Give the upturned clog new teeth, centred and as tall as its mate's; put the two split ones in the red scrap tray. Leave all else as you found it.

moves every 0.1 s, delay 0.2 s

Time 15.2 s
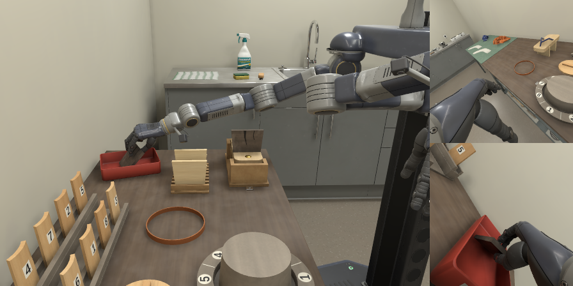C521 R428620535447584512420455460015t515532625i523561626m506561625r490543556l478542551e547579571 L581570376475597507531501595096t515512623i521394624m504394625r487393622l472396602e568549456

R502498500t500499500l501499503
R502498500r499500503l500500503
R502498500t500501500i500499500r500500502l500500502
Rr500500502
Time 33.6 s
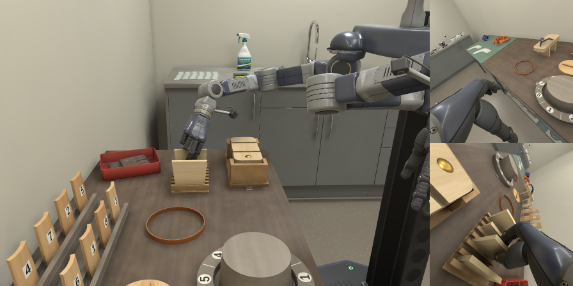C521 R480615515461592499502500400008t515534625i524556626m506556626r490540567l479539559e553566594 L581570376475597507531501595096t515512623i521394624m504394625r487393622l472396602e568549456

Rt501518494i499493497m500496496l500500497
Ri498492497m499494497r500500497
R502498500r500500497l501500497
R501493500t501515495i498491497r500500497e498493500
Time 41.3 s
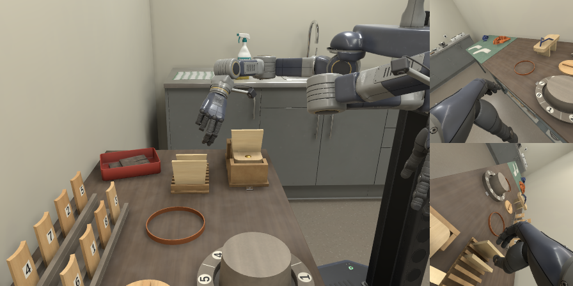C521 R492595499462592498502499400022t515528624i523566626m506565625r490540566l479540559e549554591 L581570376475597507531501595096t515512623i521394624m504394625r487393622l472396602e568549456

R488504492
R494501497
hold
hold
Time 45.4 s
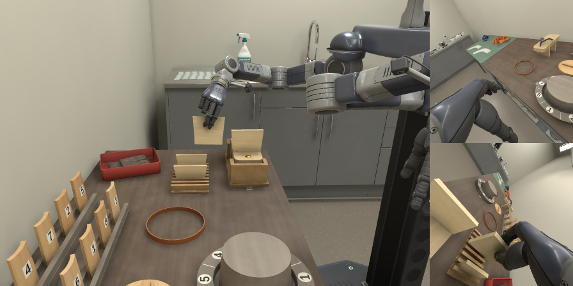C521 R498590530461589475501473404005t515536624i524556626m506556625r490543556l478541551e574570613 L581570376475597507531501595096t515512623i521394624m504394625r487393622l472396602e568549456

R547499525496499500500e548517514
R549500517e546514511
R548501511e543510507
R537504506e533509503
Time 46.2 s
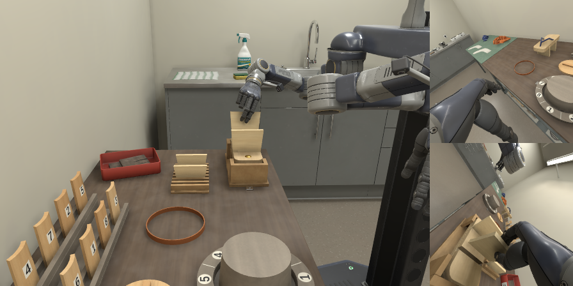C521 R527592544461587469502467406005t515536624i524556626m506556625r490543556l478541551e606582621 L581570376475597507531501595096t515512623i521394624m504394625r487393622l472396602e568549456

R502500499
hold
hold
hold
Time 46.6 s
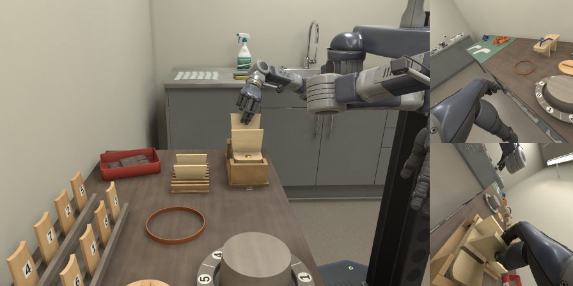C521 R527593544461587469502467406005t515536624i524556626m506556625r490543556l478541551e606582621 L581570376475597507531501595096t515512623i521394624m504394625r487393622l472396602e568549456

R499503503498499499500
R498507505496498498500
R499507505
R501506504
R502503504
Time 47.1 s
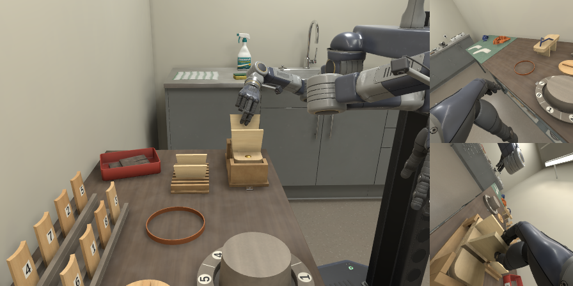C521 R526595545463586465503464407005t515536624i524556626m506556625r490543556l478541551e606585619 L581570376475597507531501595096t515512623i521394624m504394625r487393622l472396602e568549456

R501501504
R501501504499500500500
R501501503
R501500503
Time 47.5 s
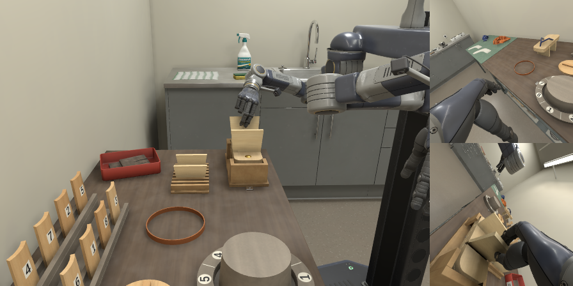C521 R527597547464586465503463407005t515536624i524556626m506556625r490543556l478541551e608586619 L581570376475597507531501595096t515512623i521394624m504394625r487393622l472396602e568549456

R501500502502500500500
R501500497506500500500
R501500492511500500500e488480509
R501501489515500501500e482474510
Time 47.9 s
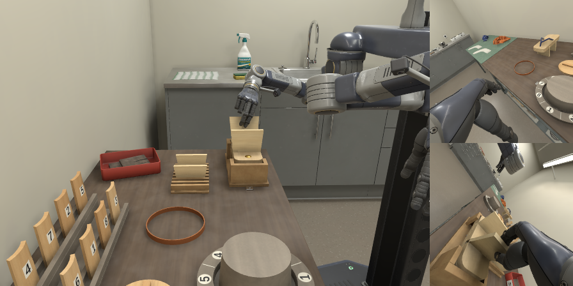C521 R526597548464587466503465406005t515536624i524556626m506556625r490543556l478541551e607585619 L581570376475597507531501595096t515512623i521394624m504394625r487393622l472396602e568549456

R502502487516500501500i498492497m500495498e479473509
R502504487515500500500e477475506
R501506488513500500500e477478503
R501506492508500500500
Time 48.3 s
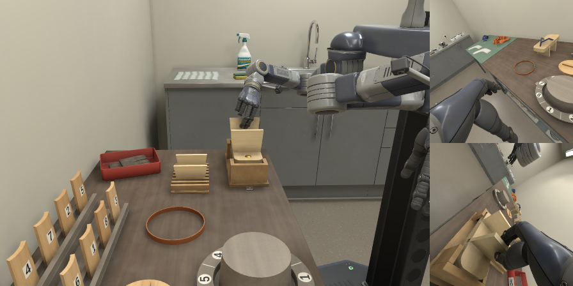C521 R527598544463592486503486401005t515536624i523556626m506556625r490543556l478541551e598573623 L581570376475597507531501595096t515512623i521394624m504394625r487393622l472396602e568549456

R501504497
hold
hold
hold
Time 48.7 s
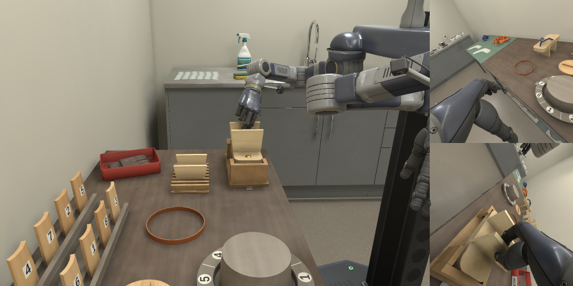C521 R526600542463593495503496400005t515536624i523556626m506556625r490543556l478541551e595570623 L581570376475597507531501595096t515512623i521394624m504394625r487393622l472396602e568549456

hold
Rt501507498i500496499m500497499
Rt500499500i500499500m500499500
Rt500498500i500501500m500502500
Rt500498500i499503500m500503500
R501499500t500497500i500504500m500504500
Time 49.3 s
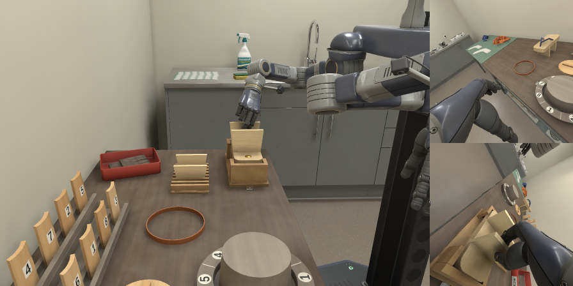C521 R527600542463593495503495400007t515534624i523556626m506557626r490543556l478541551e595570623 L581570376475597507531501595096t515512623i521394624m504394625r487393622l472396602e568549456

Rt500494500i500509500m500507500r500499502l500499502
Rt500496500i500507500m500506500r500497503l501497503
Rr500499505l500498505
Ri500501500r500499503
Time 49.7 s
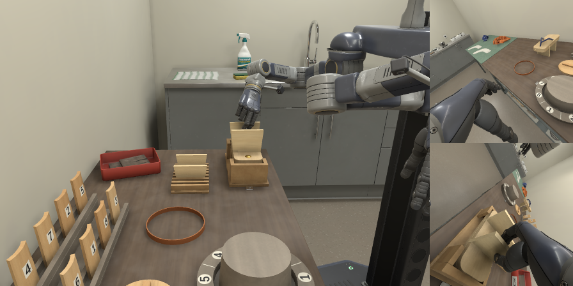C521 R527600542463593495503495400016t514531624i523561626m506561625r490543556l478541551e595570623 L581570376475597507531501595096t515512623i521394624m504394625r487393622l472396602e568549456

Rr500500502l500500502
Rr500500502l501500502
Rr500500502
R501498499r500500502l501500502
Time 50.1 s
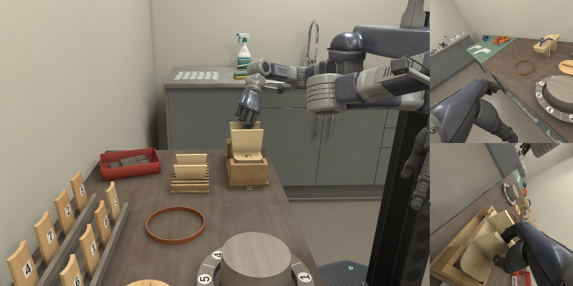C521 R527600542463593495503495400022t514529624i523566626m506565626r490541561l478539556e595570623 L581570376475597507531501595096t515512623i521394624m504394625r487393622l472396602e568549456

Rr500500502l500500502
R501495500t501492500i501508499m500508499r500500502
R502490500t501491500i501509499m500509499r500500502
R502481500m500508500
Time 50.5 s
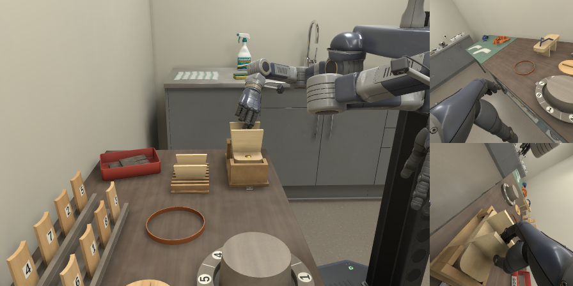C521 R527600542463593495503495400022t514528624i523566626m506565626r490541564l479539559e595569623 L581570376475597507531501595096t515512623i521394624m504394625r487393622l472396602e568549456

R503470501i500503500r500499501e494483503
R506462506t500499500e499479505
R512459514e507480506
R516462519e513484506
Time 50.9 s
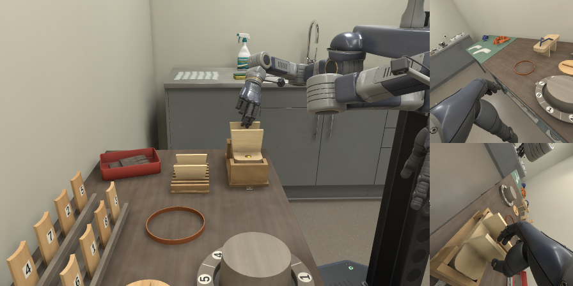C521 R527589543463593495503495400040t515520624i524574625m506575625r490540566l478539559e594563625 L581570376475597507531501595096t515512623i521394624m504394625r487393622l472396602e568549456

R517467521e517487506
R514475517
R509484511
R505491506
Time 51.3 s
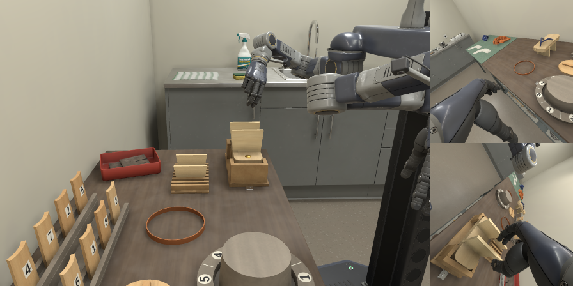C521 R533574551463593495503495400040t515519624i524575625m506575625r490540566l478539559e601557627 L581569376475597507531501595096t515512623i521394624m504394625r487393622l472396602e568549456

hold
hold
hold
hold
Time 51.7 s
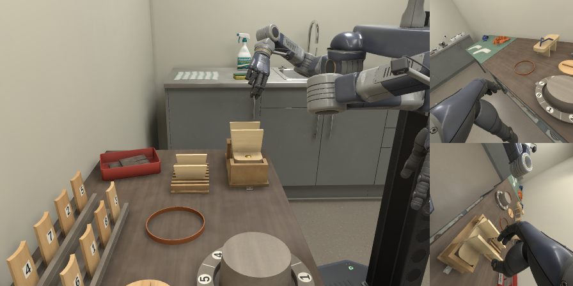C521 R535570553463593494503495400040t515519624i524575625m506575625r490540566l478539559e602557628 L581570376475597507531501595096t515512623i521394624m504394625r487393622l472396602e568549456

hold
hold
hold
hold
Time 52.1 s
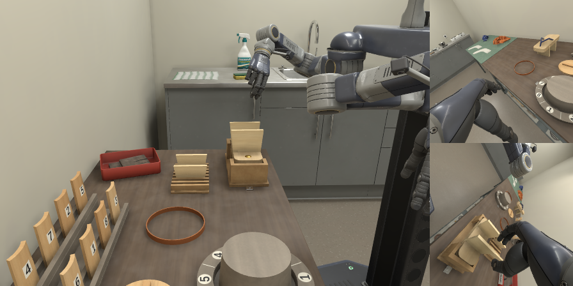C521 R535571553463593495503495400040t515519624i524575625m506575625r490540566l478539559e602557628 L581570376475597507531501595096t515512623i521394624m504394625r487393622l472396602e568549456

hold
hold
hold
hold
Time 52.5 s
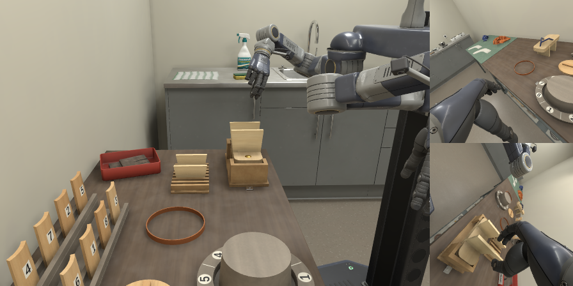C521 R535571553463593495503495400040t515519624i524575625m506575625r490540566l478539559e602557628 L581570376475597507531501595096t515512623i521394624m504394625r487393622l472396602e568549456

done
